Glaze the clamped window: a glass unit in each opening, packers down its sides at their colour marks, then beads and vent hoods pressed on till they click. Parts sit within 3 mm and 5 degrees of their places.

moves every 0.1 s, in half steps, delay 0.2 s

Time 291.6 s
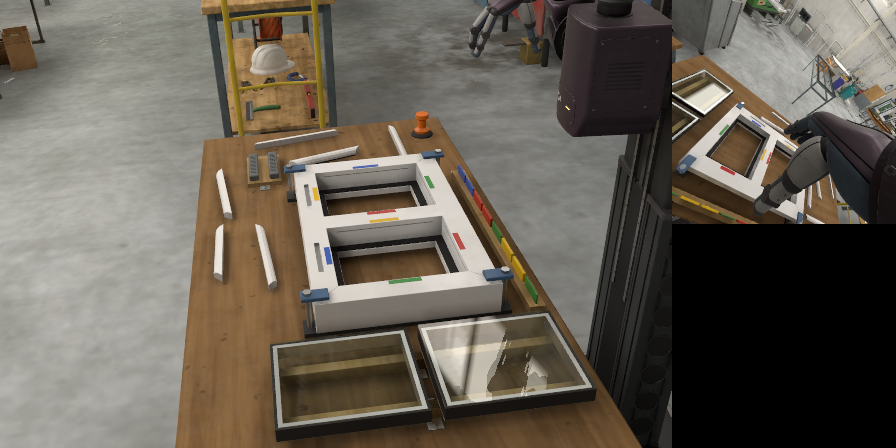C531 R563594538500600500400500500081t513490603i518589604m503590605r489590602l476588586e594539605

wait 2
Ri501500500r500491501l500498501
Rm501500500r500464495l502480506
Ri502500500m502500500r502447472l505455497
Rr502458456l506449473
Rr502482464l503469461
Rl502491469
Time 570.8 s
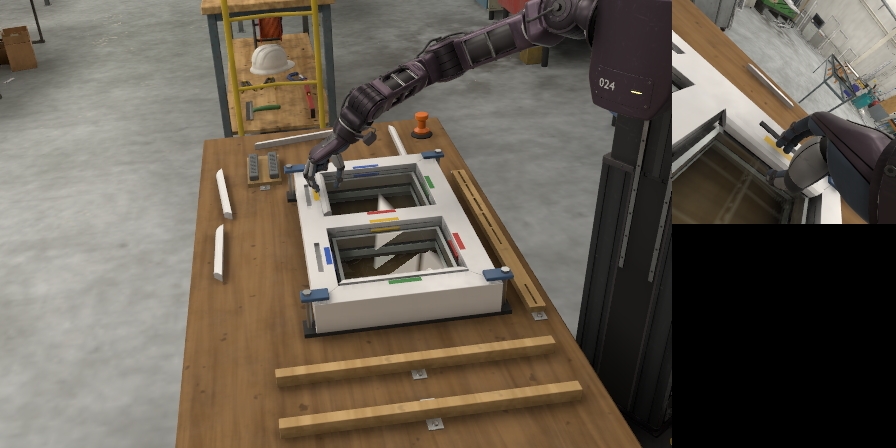C531 R484683592500600500401500487030t513518604i520561606m506561605r491534555l482532550e555632643

R504528498
R504530498
R503530500
hold
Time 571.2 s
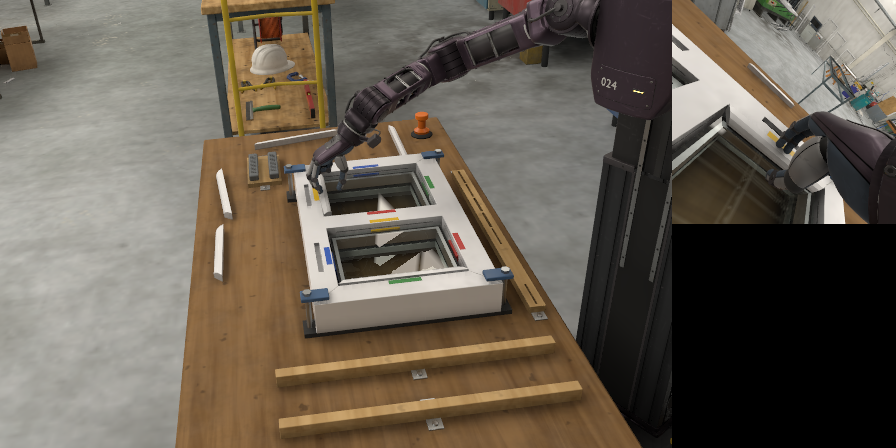C531 R484684592497600499401497487030t513518604i520560605m505560605r491534555l482533550e555633643

Rm500501501
Ri500502501
Rm500502501
hold
R506522500i500503501m500503502
R506508500
R503490500501500499500
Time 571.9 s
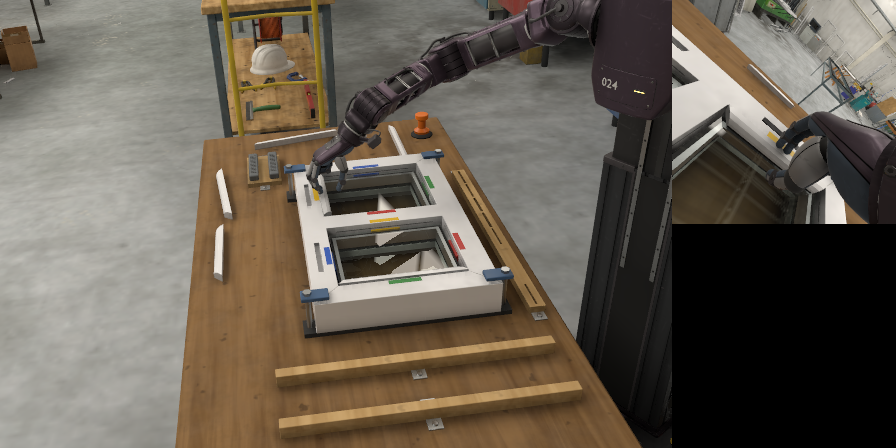C531 R484684592497600499401497487029t513518604i520559605m505560604r491534555l482533550e555633644

R503470500501500511500
R504454498499500523500i500499500
R508454497496500526500m500499499
R508464497497500521500
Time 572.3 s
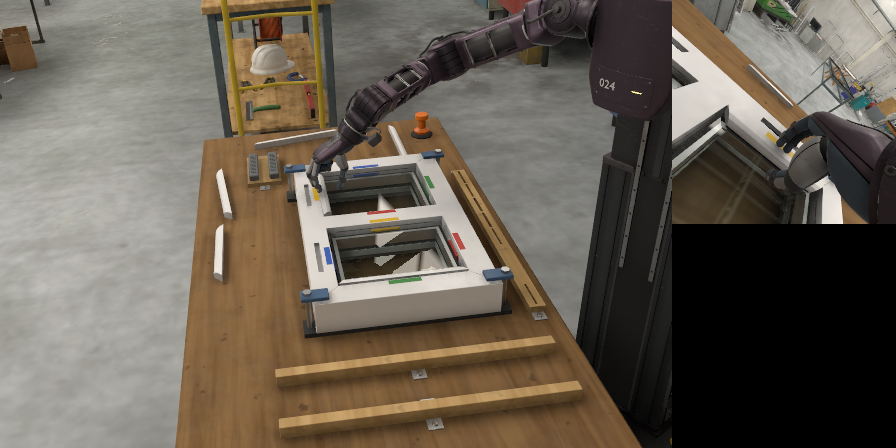C531 R484679592491600499401491487032t513518604i520562606m505562606r491534555l482533550e556631647

R504482498m500499499
hold
hold
hold
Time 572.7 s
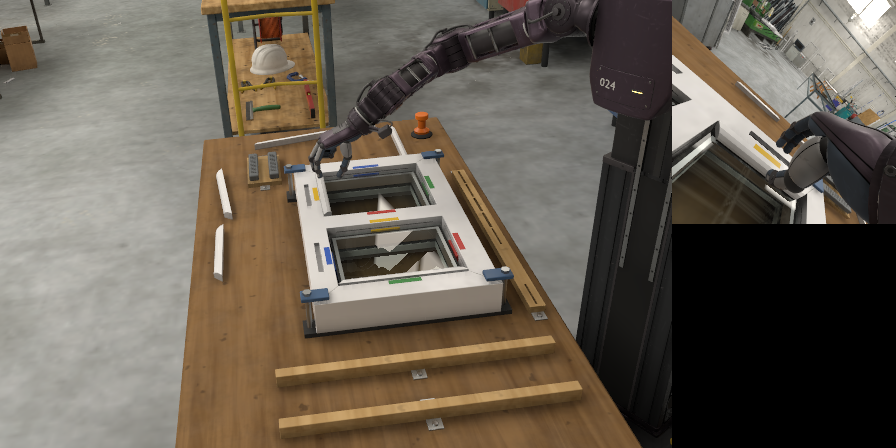C531 R485675592481598498403481487030t513518604i520561606m505561605r491534555l482533550e558629649

hold
B501498494
B503493482
B506486466
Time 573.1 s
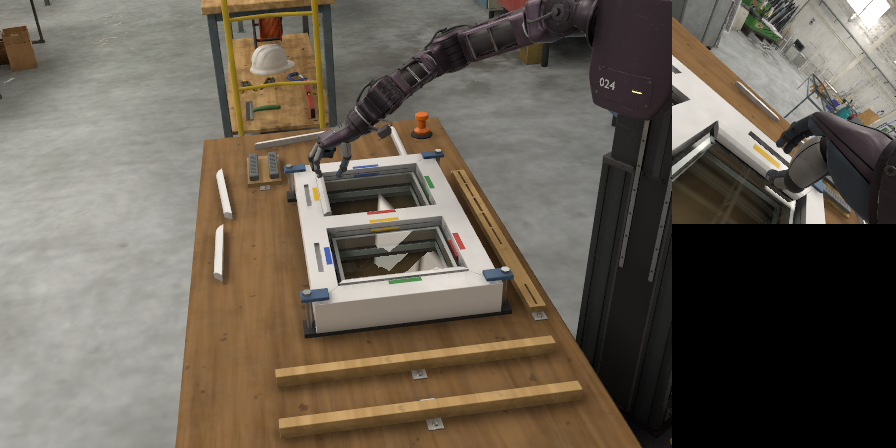C531 R485675593481598498403481488030t513518604i520561606m505561605r491534555l482533550e558629650

B508480452
B510475440
B511471431
B511468424
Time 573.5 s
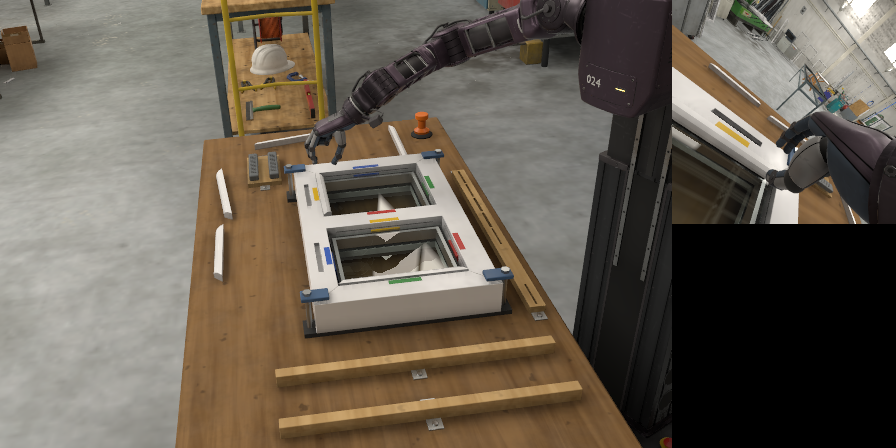C531 R480675622481598501402481503030t513518604i520561606m505561605r491534555l482533550e561629665

B511468423
B511468423
B511471429
B510474437
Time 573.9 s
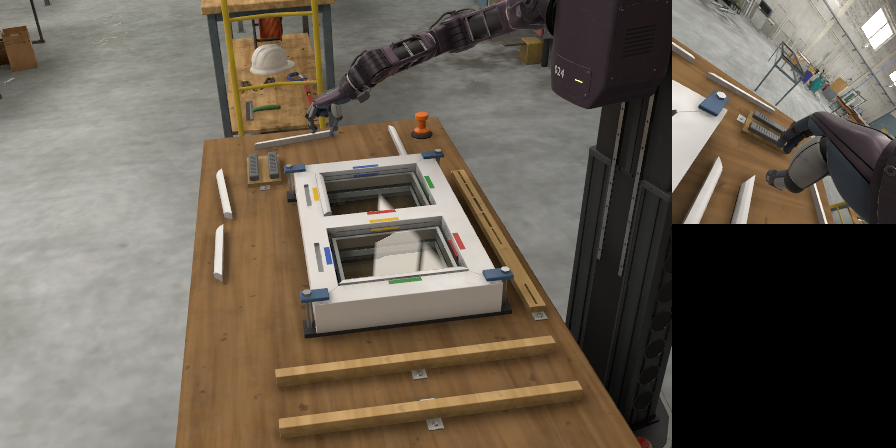C531 R481675661482598504404481521030t513518604i520561606m505561605r491534555l482533550e570629690

B508479448
B506484460
B504490475
hold
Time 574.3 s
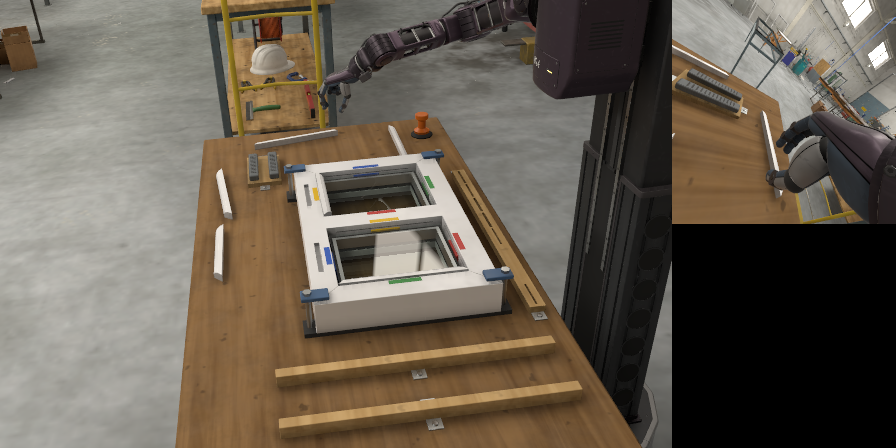C531 R489675693483598507409481537030t513518604i520561606m505561605r491534555l482533550e580630706

hold
hold
hold
hold
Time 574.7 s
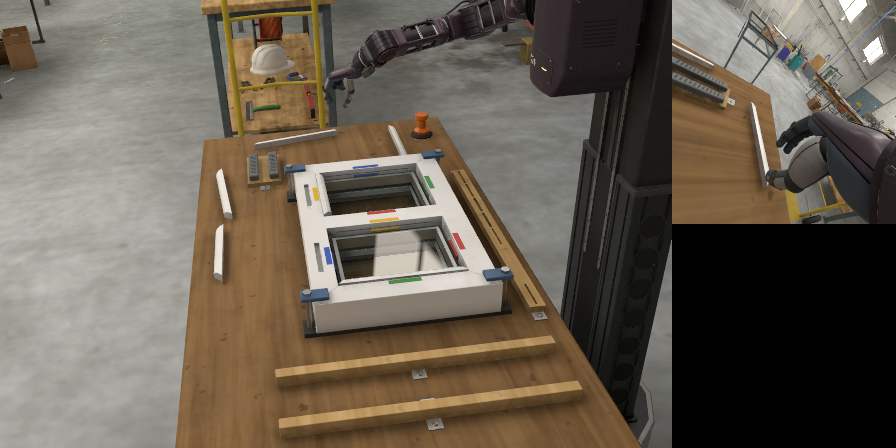C531 R489675694483598507409481537030t513518604i520561606m505561605r491534555l482533550e581630707

R528500495500490500500t500501500i500499500m500499500
R559500485500480500500t500503500i500497500m500498500
R588496476501468501500t500499500i500499500m499500500e550386549
R603496471501462501500t500500501m500499500e515320543
